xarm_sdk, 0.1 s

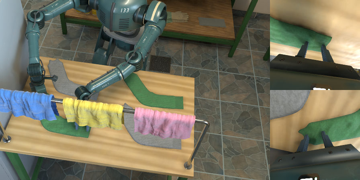R 591 -201 824, 0 1 -100, 68 73 1, 44. L 675 83 822, 29 8 -95, -26 97 0, 44. Base. Camera 1370 548 2210, -59 -18 -79, -38 92 7
right.set_servo_cartesian([591.1, -201.4, 824.0, 179.4, -0.2, 137.1])
right.set_gripper_position(338)
left.set_servo_cartesian([675.1, 83.0, 822.1, 179.9, 17.7, -165.1])
left.set_gripper_position(340)
base.move(0.0, 0.0, 0.0)

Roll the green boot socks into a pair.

right.set_servo_cartesian([591.1, -201.4, 821.0, 179.4, -0.2, 137.1])
left.set_servo_cartesian([676.1, 83.0, 820.1, 179.9, 17.7, -165.1])
